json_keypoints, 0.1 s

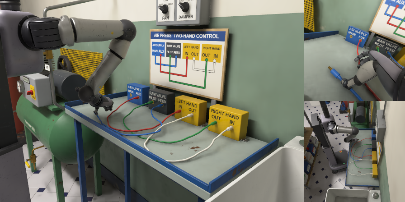R 355 -136 24, 35 43 -83, 91 -38 18, 42, tips 13 1 102, 13 74 100, 5 37 63, -8 34 55. Base. Camera -490 -865 386, 84 46 -27, 48 -88 1
{"arm": {"points": [313.0, -187.8, 124.5, 326.9, -124.7, 18.7, 382.9, -148.1, 30.2], "thumb": [13.0, 0.9, 102.1], "index": [12.9, 73.6, 99.7], "middle": [5.4, 37.0, 62.6], "ring": [-8.2, 33.8, 55.3]}, "base": [0.0, 0.0, 0.000]}

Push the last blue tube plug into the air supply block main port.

{"arm": {"points": [307.0, -176.9, 136.6, 327.1, -117.9, 31.3, 369.6, -139.2, 38.5], "thumb": [13.1, 11.6, 90.7], "index": [13.4, 64.5, 91.6], "middle": [5.4, 37.0, 62.7], "ring": [-8.2, 33.9, 55.3]}, "base": [0.1, 0.0, 0.000]}
